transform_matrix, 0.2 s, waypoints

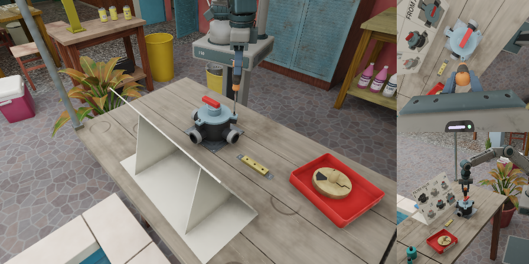R 589 338 268, 0 0 -100, -92 -39 0, 30. Camera 1201 613 581, -63 -44 -65, -55 83 -3
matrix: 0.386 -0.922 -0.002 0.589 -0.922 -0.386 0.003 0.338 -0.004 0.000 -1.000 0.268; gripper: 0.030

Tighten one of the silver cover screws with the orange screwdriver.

matrix: -0.127 -0.992 -0.008 0.589 -0.992 0.127 -0.002 0.338 0.003 0.008 -1.000 0.262; gripper: 0.020
